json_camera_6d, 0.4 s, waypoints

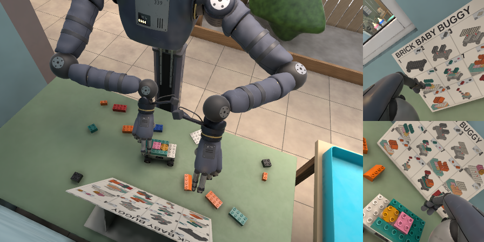R -131 84 892, -8 58 81, -9 80 -59, 79, tips 15 0 124, 24 94 125, 6 94 125, -10 42 59, -22 40 54. L 52 161 691, -8 58 81, 11 -80 59, 81, tips 15 0 125, 23 -97 127, 6 -96 125, -10 -41 65, -22 -39 59. Base. Camera 883, 8 -58 -81
{"right": {"position": [-0.131, 0.084, 0.892], "rotation": [0.993, 0.121, 0.012, -0.091, 0.805, -0.586], "gripper": 0.079, "thumb": [0.015, 0.000, 0.124], "index": [0.024, 0.094, 0.125], "middle": [0.006, 0.094, 0.125], "ring": [-0.010, 0.042, 0.059], "little": [-0.022, 0.040, 0.054]}, "left": {"position": [0.052, 0.161, 0.691], "rotation": [-0.990, -0.139, 0.003, 0.114, -0.802, 0.586], "gripper": 0.081, "thumb": [0.015, 0.000, 0.125], "index": [0.023, -0.097, 0.127], "middle": [0.006, -0.096, 0.125], "ring": [-0.010, -0.041, 0.065], "little": [-0.022, -0.039, 0.059]}, "base": [0.000, 0.000, 0.000]}

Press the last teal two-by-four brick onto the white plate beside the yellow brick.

{"right": {"position": [-0.178, 0.043, 0.868], "rotation": [0.990, -0.047, 0.135, 0.117, 0.811, -0.574], "gripper": 0.076, "thumb": [0.015, 0.001, 0.124], "index": [0.024, 0.093, 0.125], "middle": [0.006, 0.092, 0.125], "ring": [-0.010, 0.042, 0.064], "little": [-0.022, 0.040, 0.057]}, "left": {"position": [0.107, 0.218, 0.727], "rotation": [-0.977, 0.119, -0.174, -0.198, -0.805, 0.559], "gripper": 0.087, "thumb": [0.015, 0.005, 0.124], "index": [0.023, -0.099, 0.126], "middle": [0.006, -0.098, 0.125], "ring": [-0.010, -0.040, 0.066], "little": [-0.021, -0.038, 0.060]}, "base": [0.000, 0.000, 0.000]}
